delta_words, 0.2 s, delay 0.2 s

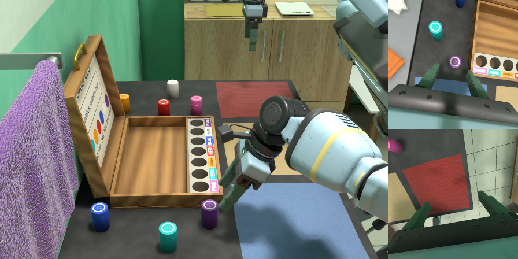R 179 507 1363, 0 100 0, -2 0 100, 110. L 64 588 708, -48 87 3, 5 -1 100, 63. Base. Camera 680, 0 53 85, 100 0 0

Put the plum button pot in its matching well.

R right 0 L left 3 down 2 near 1 tipleft 1 close 3 B500500500
